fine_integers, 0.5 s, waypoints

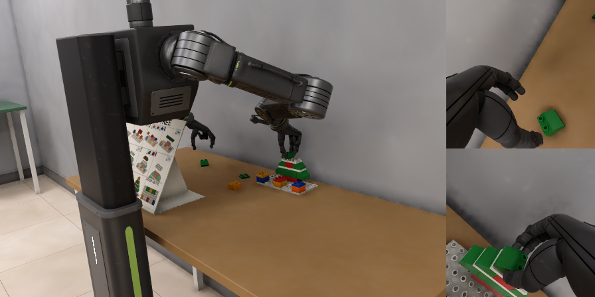R 527 -47 104, 1 -3 -100, 100 7 1, 26, tips 13 18 104, 20 57 105, 4 56 105, -9 36 47, -18 35 43. L 451 364 81, 0 0 -100, -89 45 0, 56, tips 13 -5 104, 20 -74 105, 5 -74 105, -8 -34 56, -18 -33 51. Base. Camera -491 -1044 506, 58 78 -25, 79 -61 -8
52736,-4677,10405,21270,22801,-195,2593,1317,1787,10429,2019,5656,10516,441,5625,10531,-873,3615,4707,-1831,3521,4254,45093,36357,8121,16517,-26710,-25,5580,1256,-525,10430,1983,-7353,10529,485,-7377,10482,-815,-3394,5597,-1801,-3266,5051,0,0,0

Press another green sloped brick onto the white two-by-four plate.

52614,-4738,10672,21265,22807,-244,1104,1415,4385,9529,1887,4486,10108,418,4458,10123,-903,3558,4684,-1795,3521,4244,45150,36372,8104,16517,-26710,-31,5604,1268,-488,10412,1979,-7373,10528,486,-7396,10484,-818,-3399,5627,-1785,-3268,5061,4,-1,-1
